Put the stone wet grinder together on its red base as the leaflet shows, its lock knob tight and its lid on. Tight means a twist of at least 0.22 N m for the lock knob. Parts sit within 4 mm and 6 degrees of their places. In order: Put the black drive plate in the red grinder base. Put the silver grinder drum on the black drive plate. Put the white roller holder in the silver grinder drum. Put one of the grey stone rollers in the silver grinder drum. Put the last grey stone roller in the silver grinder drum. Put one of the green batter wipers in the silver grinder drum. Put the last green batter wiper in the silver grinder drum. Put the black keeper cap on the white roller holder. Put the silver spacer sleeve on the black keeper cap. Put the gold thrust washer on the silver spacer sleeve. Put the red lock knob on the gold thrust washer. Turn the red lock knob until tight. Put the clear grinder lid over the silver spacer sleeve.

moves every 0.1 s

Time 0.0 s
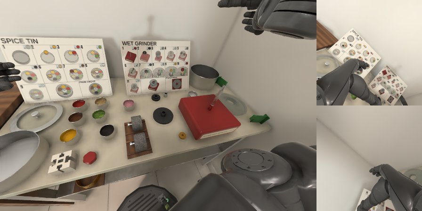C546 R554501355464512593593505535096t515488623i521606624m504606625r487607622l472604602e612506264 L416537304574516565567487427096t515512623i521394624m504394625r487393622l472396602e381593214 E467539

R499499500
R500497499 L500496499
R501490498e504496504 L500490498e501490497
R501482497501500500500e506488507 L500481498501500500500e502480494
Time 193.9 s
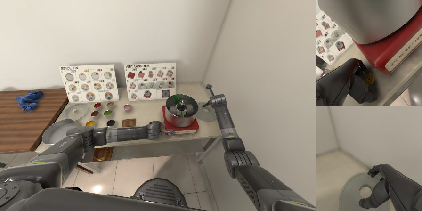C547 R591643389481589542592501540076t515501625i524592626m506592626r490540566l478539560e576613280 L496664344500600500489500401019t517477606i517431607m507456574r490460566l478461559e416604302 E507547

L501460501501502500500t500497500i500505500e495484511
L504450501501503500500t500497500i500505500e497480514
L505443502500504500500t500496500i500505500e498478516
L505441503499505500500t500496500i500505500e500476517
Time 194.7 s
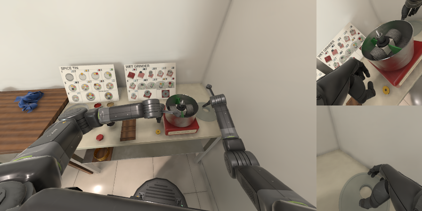C547 R591643389481589542592500540076t515501625i524592626m506592626r490540566l478539560e576613280 L499626346500600501479501402006t517470606i518442608m507456574r490460566l478461559e416587314 E507547

L526449514500507500500t500496500i500505500
L535458519500507500500t500496500i501505500
L543473524500506500500t500496500
L547487527500505500500t500496500i500502500
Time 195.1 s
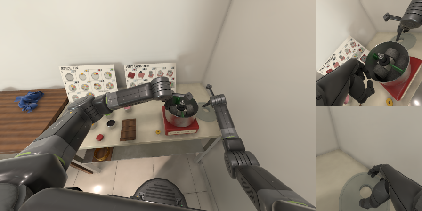C547 R591643389481589542592500540076t515501625i524592626m506592626r490540566l478539560e576613280 L513606354500600500470500405000t518464607i520448608m507456574r490460566l478461559e428578321 E507547

L548497527500505500500t500496500
L544501524500504500500t500496500e541491504
L532504518501503499500t500495500e530493502
L520505512501502499500t500499499i500501499
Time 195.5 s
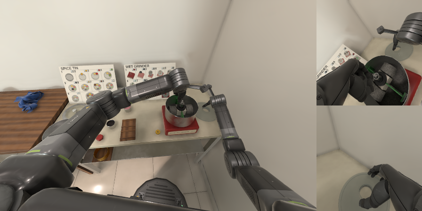C547 R591643389481589542592501540076t515501625i524592626m506592626r490540566l478539560e575613280 L528606362499600499465499406000t518461607i519448608m507456574r490460566l478461559e445574323 E507547

L508504506t501498498i501503498m500500499r500500499l501500499
Lm500500497r500500497l501500498
Lt500497498l501500497
Lm500500497r500500497
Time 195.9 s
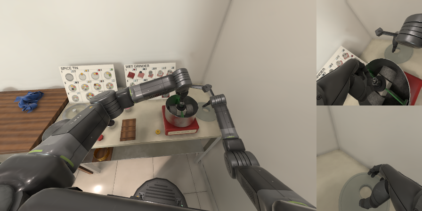C547 R591643389481589542592501540076t515501625i524592626m506592626r490540566l478539560e576613280 L532607365500600500463500407000t518461606i520449608m507456572r490460564l479461558e447574323 E507547

Lt500498499m500500497r500499498l500499498
Lr500499498
Lm500500498
hold
hold
Li500502499
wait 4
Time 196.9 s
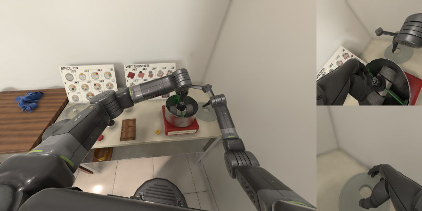C547 R591643389481589542592501540076t515501625i524592626m506592626r490540566l478539560e576613280 L532608365500600500463500407000t518460606i519449608m507456568r490459561l479460555e447574323 E507547

L490498494t500500499i500500499
L481497488500499500500t499508501i499490501m500500502r500500501l500501501
L469496482500497500500t498518501i497479501m500501504r500500502l500500502
L461497477500496500500t498520501i497477500r500499503l500500502
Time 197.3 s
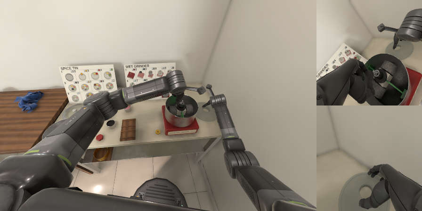C547 R591643389481589542592501540076t515501625i524592626m506592626r490540566l478539560e575613280 L524607360500600500466500406011t516472607i518435609m507457571r490459563l478460557e440575322 E507547

L455502474500495500500t499515501i498483499m499500504r500500502l500500502
L453508473500495500500t499508499r500500502l500500502
L455518473500494500500t500503500i500498500
L459526475499494500500t500501499m500500501r500501501e462515485
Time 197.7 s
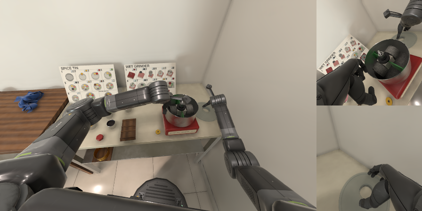C547 R591643389481589542592501540076t515501625i524592626m506592626r490540566l478539560e576613280 L507612350501600501473501404028t515483607i516423608m506456574r490459565l478460559e424581319 E507547

L465536479499494501500t501500500r500501501l501501501e468517483
L472542484499494501500e474520482
L481549488500494500500e483522482
L487552492500495500500
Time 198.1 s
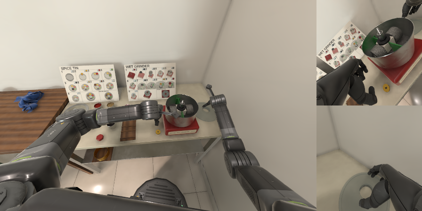C547 R592643389481589542592500540076t515501625i524592626m506592626r490540566l478539560e576613280 L497630344500600501481501402028t516483607i516424608m506457574r490460566l479461560e414589312 E507547

L493553495500495500500
L496553497500496500500
L499549498500496500500
L500542499500497500500e505516491
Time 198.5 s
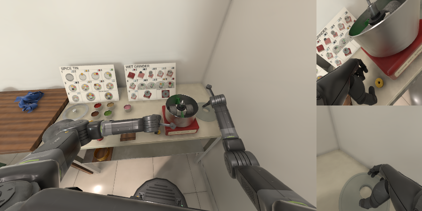C547 R592643389481589542592500540076t515501625i524592626m506592626r490540566l478539560e576613280 L495650344500600500486500401028t516483607i516424608m506457574r490460566l479461560e413598306 E507547

L500531499500497500500e505510495
L500521499
L500510499
hold
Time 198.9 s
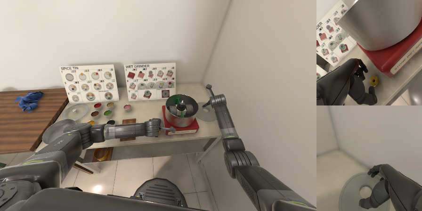C547 R591643389481589542592501540076t515501625i524592626m506592626r490540566l478539560e576613280 L495658344500600500488500401028t516483607i516424608m506457574r490460566l479461560e414601304 E507547

hold
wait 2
L499508499
L499517499
L499521499
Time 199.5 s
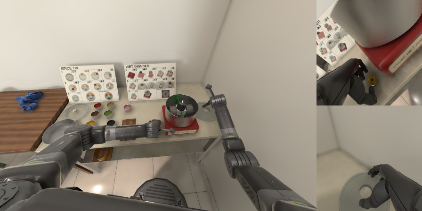C547 R591643389481589542592500540076t515501625i524592626m506592626r490540566l478539560e576613280 L495662344500600500488500401028t516483607i516424608m506457574r490460566l479461560e415602303 E507547

L500516499501500500500
L500509499
hold
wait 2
Lt500494500i500505500
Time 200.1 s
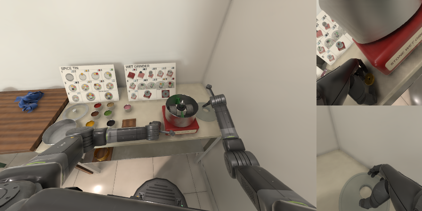C547 R592643389481589542592500540076t515501625i524592626m506592626r490540566l478539560e576613280 L495666344500600501488500401027t516483607i516424608m506457574r490460566l479461560e416604302 E507547

hold
Li500505500
Li501505500
Li501505500
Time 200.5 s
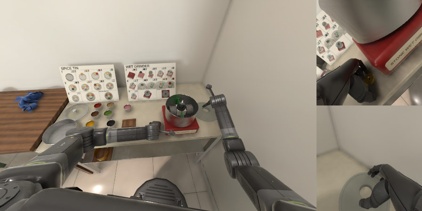C547 R591643389481589542592501540076t515501625i524592626m506592626r490540566l478539560e576613280 L495666344500600500488500401019t516477607i517430608m506457574r490460566l479461560e416604302 E507547

Li501505500
Lt500503500i500501500
Lt501499499i500501499m500500499l500500499
Lt501495498i500503498m500500497r500500497l500500498
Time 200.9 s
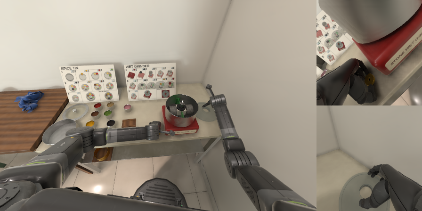C547 R591643389481589542592501540076t515501625i524592626m506592626r490540566l478539560e576613280 L495666344500600500488500401019t516478607i517433608m506457574r490460566l479461559e416604302 E507547

Li501504498l501500497
L500493499t500495499i501506499m500500497r500500497
L500482499m500500497r500500497l501499497
L501467501500501500500t500495499m500500497r500500497e496487510
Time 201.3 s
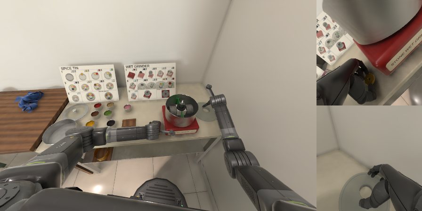C547 R591643389481589542592501540076t515501625i524592626m506592626r490540566l478539560e576613280 L495663343500600500488500401016t517476607i518434608m506456570r490460562l479461556e415604302 E507547

L503454501500502500500m500500497r500500497l500500498e496481514
L504445502500503500500m500500497r500500497l500500498e497478516
L505441502500504500500e499477516
L506440503500505500500i501506497m500500497r500499498l500499498e501476517
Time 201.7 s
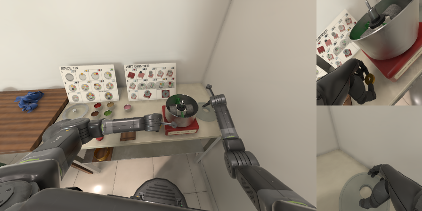C547 R591643389481589542592501540076t515501625i524592626m506592626r490540566l478539560e576613280 L497643344500600501485501401015t517475607i518433608m506456567r491460559l479460553e414596308 E507547

L507439503500505500500e504474517
L509440505499506500500m500500497r499499498l500499498e508473518
L513441507499506500500e513474518
L521447512500506500500m500499498r499499499l500499499e521474519
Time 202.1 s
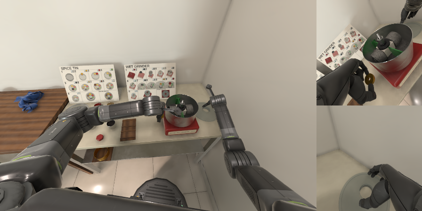C547 R592643389481589542592500540076t515501625i524592626m506592626r490540566l478539560e576613280 L501620347500600500477500403015t517475607i518433608m506456564r490459557l479459551e417585315 E507547

L530453517500506500500
L539466522500506500500
L546481526500506500500r500498499
L548493528500505500500
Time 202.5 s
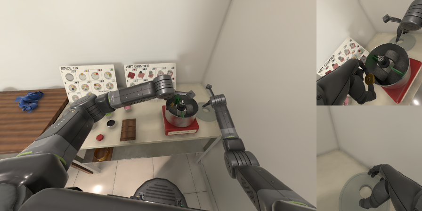C547 R591643389481589542592500540076t515501625i524592626m506592626r490540566l478539560e576613280 L515606355500600500469500405016t517475607i518433608m506455563r490458556l478458551e431577321 E507547

L546499527501505500500
L537503521501504499500
L526505514
L514505508501501499500
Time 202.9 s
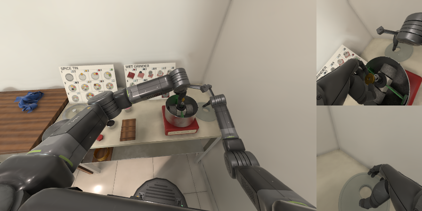C547 R591643389481589542592501540076t515501625i524592626m506592626r490540566l478539560e575613279 L529607363500600499464499407016t517475607i518433608m506455563r490457556l478458551e445575322 E507547

hold
hold
hold
hold
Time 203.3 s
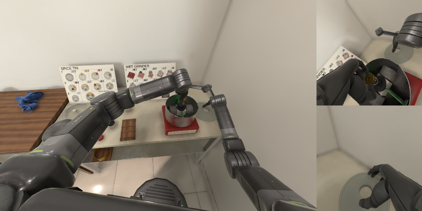C547 R591643389481589542592501540076t515501625i524592626m506592626r490540566l478539560e576613280 L532608365500600500463500407016t517475607i518433608m506455563r490457556l478458551e447575322 E507547

hold
L499502500501500501500
L499504501
L499506500501500501500
L498506500
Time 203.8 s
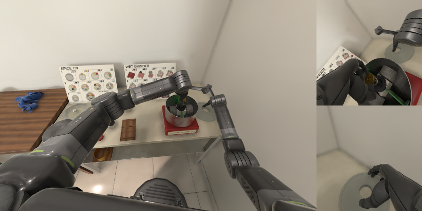C547 R591643389481589542592501540076t515501625i524592626m506592626r490540566l478539560e575613280 L532610365499600501463501407016t517475607i518433608m506455563r490457556l478458551e447576322 E507547

L498504499
hold
hold
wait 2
L499504499500500499500e497500500
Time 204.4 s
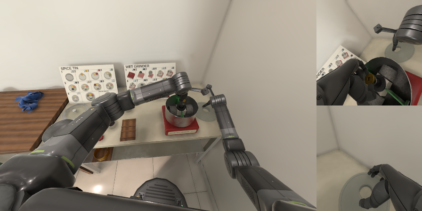C547 R591643389481589542592501540076t515501625i524592626m506592626r490540566l478539560e575613280 L532611365499600501464501407016t517475607i518433608m506455563r490457556l478458551e447576322 E507547

L499510499500500498500
L499512499500500498500
L498509499
hold
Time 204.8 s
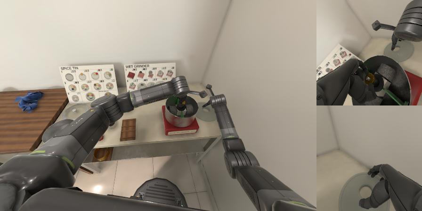C547 R591643389481589542592501540076t515501625i524592626m506592626r490540566l478539560e576613280 L532615365501600501463501407016t517475607i518433608m506455563r490457556l478458551e446578321 E507547

hold
L499500499
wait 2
Lt500498499i500503499
Lt500500501i500501500
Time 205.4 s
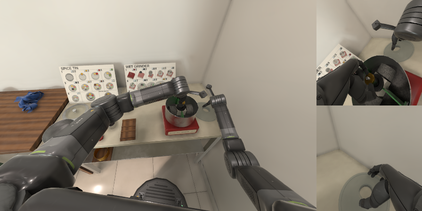C547 R591643389481589542592501540076t515501625i524592626m506592626r490540566l478539560e576613280 L532615366501600501464501407016t517475607i517433608m506455563r490457556l478458551e446578322 E507547

Lt500501500i500499500
Lt500502500i500498500
Lt500503500i500498500
Lt500504500i500497500
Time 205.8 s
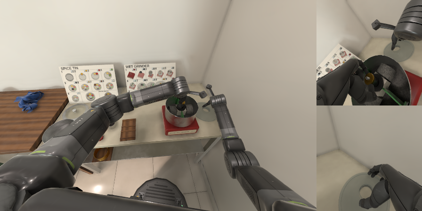C547 R591643389481589542592501540076t515501625i524592626m506592626r490540566l478539560e575613280 L532616365501600501464501407020t517478607i517431608m506455563r490457556l478458551e446578321 E507547

Lt498508500i499492500m500501504r500501504l500502502
Lt499506500i499492500m500502507l501503503
Lm500501509r500502507l500502505
hold
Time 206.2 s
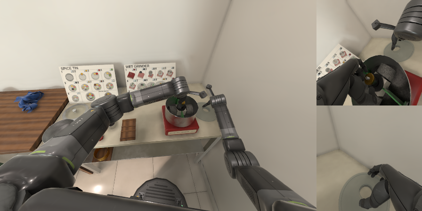C547 R591643389481589542592501540076t515501625i524592626m506592626r490540566l478539560e576613280 L532616365501600501464501407029t516484607i516422608m506457570r490459561l478461555e446578321 E507547

Lm500499505r500499503l500500502
Lr500500502l501500502
Lr500500502
Lr500501503
L499492499r500500502l500500502
